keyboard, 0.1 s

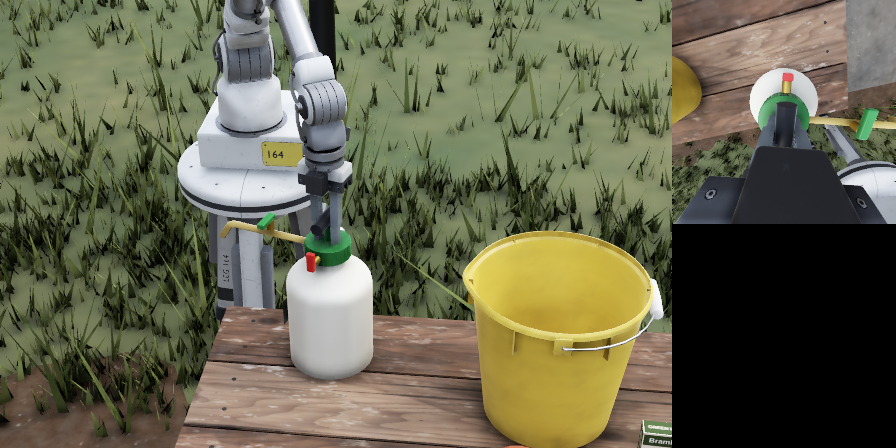R -41 931 1429, 0 100 0, -90 0 44, 21. Camera 1888, -1 54 84, 100 3 0

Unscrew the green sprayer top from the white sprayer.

> f3 x21
